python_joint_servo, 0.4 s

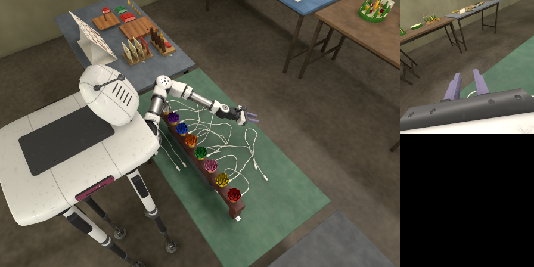R joints -52 97 113 106 -9 -20 90, 890 -83 951, 78 -47 -42, -51 -86 0, 29. Torso joints 681. Base. Camera 63 -723 2248, 32 47 -82, 81 -58 -2
arm.servo_j([-0.903, 1.686, 1.967, 1.845, -0.160, -0.343, 1.563])
arm.gripper.move(0.029)
torso.move(0.681)
base.move(0.000, 0.000, 0.000)

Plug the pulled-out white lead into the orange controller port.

arm.servo_j([-0.917, 1.645, 1.932, 1.733, -0.052, 0.037, 1.619])
